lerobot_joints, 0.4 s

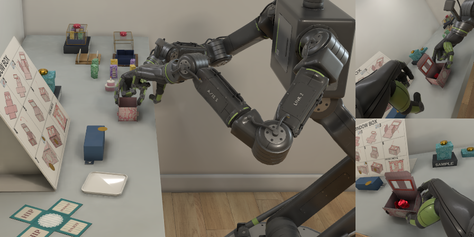R joints 43 33 -49 100 45 -46 72, 562 -31 857, 7 76 -64, 100 -9 1, 31, tips 15 20 124, 15 89 125, 6 45 63, -10 43 56, -22 42 51. L joints 44 44 -35 115 56 -57 10, 525 116 937, 32 -27 -91, -69 59 -42, 21, tips 17 -22 106, 17 -72 108, 7 -44 74, -10 -40 66, -21 -39 59. Torso joints 341. Base. Camera 570 1713 1576, -8 -91 -41, -100 8 4
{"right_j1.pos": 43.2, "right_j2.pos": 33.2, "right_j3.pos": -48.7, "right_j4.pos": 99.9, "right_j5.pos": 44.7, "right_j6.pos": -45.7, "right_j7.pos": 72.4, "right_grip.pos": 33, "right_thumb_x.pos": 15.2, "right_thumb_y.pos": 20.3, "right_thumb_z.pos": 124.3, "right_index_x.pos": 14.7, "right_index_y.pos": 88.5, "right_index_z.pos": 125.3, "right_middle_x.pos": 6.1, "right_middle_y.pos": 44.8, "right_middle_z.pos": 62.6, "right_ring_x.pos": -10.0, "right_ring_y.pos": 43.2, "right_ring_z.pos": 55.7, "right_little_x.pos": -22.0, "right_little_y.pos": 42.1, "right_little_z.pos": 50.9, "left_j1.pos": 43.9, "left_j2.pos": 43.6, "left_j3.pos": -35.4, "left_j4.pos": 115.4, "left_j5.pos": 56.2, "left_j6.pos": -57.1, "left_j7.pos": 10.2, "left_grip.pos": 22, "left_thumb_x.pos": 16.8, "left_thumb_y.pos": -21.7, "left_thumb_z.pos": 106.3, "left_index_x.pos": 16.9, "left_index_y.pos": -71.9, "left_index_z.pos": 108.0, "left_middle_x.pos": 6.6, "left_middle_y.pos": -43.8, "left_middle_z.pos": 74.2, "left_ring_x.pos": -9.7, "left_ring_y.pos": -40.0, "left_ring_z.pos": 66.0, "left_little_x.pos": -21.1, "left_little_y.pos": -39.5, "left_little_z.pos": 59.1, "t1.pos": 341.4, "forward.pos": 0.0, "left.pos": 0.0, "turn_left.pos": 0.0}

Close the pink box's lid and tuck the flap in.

{"right_j1.pos": 43.2, "right_j2.pos": 33.2, "right_j3.pos": -48.8, "right_j4.pos": 99.8, "right_j5.pos": 44.8, "right_j6.pos": -45.7, "right_j7.pos": 72.4, "right_grip.pos": 17, "right_thumb_x.pos": 16.0, "right_thumb_y.pos": 29.8, "right_thumb_z.pos": 122.8, "right_index_x.pos": 15.5, "right_index_y.pos": 79.1, "right_index_z.pos": 125.8, "right_middle_x.pos": 6.0, "right_middle_y.pos": 44.9, "right_middle_z.pos": 63.4, "right_ring_x.pos": -10.1, "right_ring_y.pos": 43.5, "right_ring_z.pos": 55.5, "right_little_x.pos": -21.6, "right_little_y.pos": 42.1, "right_little_z.pos": 51.0, "left_j1.pos": 44.0, "left_j2.pos": 43.7, "left_j3.pos": -35.4, "left_j4.pos": 115.3, "left_j5.pos": 56.3, "left_j6.pos": -57.2, "left_j7.pos": 10.0, "left_grip.pos": 42, "left_thumb_x.pos": 19.8, "left_thumb_y.pos": -5.6, "left_thumb_z.pos": 122.5, "left_index_x.pos": 14.7, "left_index_y.pos": -92.2, "left_index_z.pos": 124.5, "left_middle_x.pos": 6.6, "left_middle_y.pos": -43.8, "left_middle_z.pos": 74.2, "left_ring_x.pos": -9.8, "left_ring_y.pos": -40.4, "left_ring_z.pos": 65.6, "left_little_x.pos": -20.8, "left_little_y.pos": -39.5, "left_little_z.pos": 59.1, "t1.pos": 341.4, "forward.pos": 0.1, "left.pos": 0.0, "turn_left.pos": 0.0}
